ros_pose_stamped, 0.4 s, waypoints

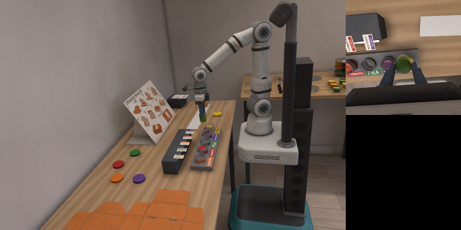R 357 136 145, 0 -1 -100, 3 -100 1, 39. Base. Camera 47 1439 730, 32 -86 -39, -95 -29 -13
pose: {position: {x: 0.3574, y: 0.1365, z: 0.1451}, orientation: {x: 1.000, y: 0.013, z: 0.002, w: 0.004}}
gripper: {position: 0.0387}
base: {forward: 0.0000, left: 0.0000, turn_left: 0.000}

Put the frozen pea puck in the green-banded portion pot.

pose: {position: {x: 0.3279, y: 0.2661, z: 0.1311}, orientation: {x: 1.000, y: 0.012, z: 0.002, w: 0.000}}
gripper: {position: 0.0348}
